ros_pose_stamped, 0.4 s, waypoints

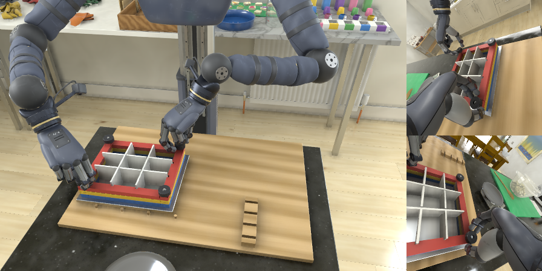R 578 -166 81, 0 -1 -100, 60 80 -1, 30, tips 15 24 124, 24 69 125, 7 69 126, -10 40 62, -22 39 55. L 422 35 80, -1 0 -100, -62 79 0, 27, tips 18 -25 124, 24 -67 125, 6 -68 125, -10 -43 56, -22 -41 51. Base. Camera 1074 203 635, -77 -12 -62, -14 99 -2
right_pose: {position: {x: 0.5784, y: -0.1660, z: 0.0812}, orientation: {x: 0.318, y: 0.948, z: -0.004, w: 0.003}}
right_gripper: {position: 0.0298}
right_thumb: {thumb_x: 0.0147, thumb_y: 0.0241, thumb_z: 0.1241}
right_index: {index_x: 0.0244, index_y: 0.0686, index_z: 0.1249}
right_middle: {middle_x: 0.0068, middle_y: 0.0693, middle_z: 0.1255}
right_ring: {ring_x: -0.0098, ring_y: 0.0400, ring_z: 0.0620}
right_little: {little_x: -0.0218, little_y: 0.0392, little_z: 0.0554}
left_pose: {position: {x: 0.4219, y: 0.0354, z: 0.0795}, orientation: {x: 0.327, y: -0.945, z: -0.001, w: 0.005}}
left_gripper: {position: 0.0269}
left_thumb: {thumb_x: 0.0179, thumb_y: -0.0253, thumb_z: 0.1239}
left_index: {index_x: 0.0242, index_y: -0.0668, index_z: 0.1251}
left_middle: {middle_x: 0.0056, middle_y: -0.0676, middle_z: 0.1247}
left_ring: {ring_x: -0.0099, ring_y: -0.0428, ring_z: 0.0559}
left_little: {little_x: -0.0216, little_y: -0.0413, little_z: 0.0511}
base: {forward: 0.0000, left: 0.0000, turn_left: 0.000}

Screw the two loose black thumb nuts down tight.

right_pose: {position: {x: 0.5785, y: -0.1654, z: 0.0803}, orientation: {x: -0.086, y: 0.996, z: -0.001, w: 0.002}}
right_thumb: {thumb_x: 0.0146, thumb_y: 0.0242, thumb_z: 0.1242}
right_index: {index_x: 0.0243, index_y: 0.0679, index_z: 0.1249}
right_middle: {middle_x: 0.0068, middle_y: 0.0694, middle_z: 0.1248}
right_ring: {ring_x: -0.0097, ring_y: 0.0399, ring_z: 0.0644}
right_little: {little_x: -0.0218, little_y: 0.0401, little_z: 0.0583}
left_pose: {position: {x: 0.4231, y: 0.0352, z: 0.0790}, orientation: {x: 0.683, y: -0.730, z: -0.002, w: -0.002}}
left_gripper: {position: 0.0285}
left_thumb: {thumb_x: 0.0160, thumb_y: -0.0247, thumb_z: 0.1238}
left_index: {index_x: 0.0242, index_y: -0.0678, index_z: 0.1251}
left_middle: {middle_x: 0.0055, middle_y: -0.0681, middle_z: 0.1248}
left_ring: {ring_x: -0.0099, ring_y: -0.0418, ring_z: 0.0599}
left_little: {little_x: -0.0216, little_y: -0.0403, little_z: 0.0540}
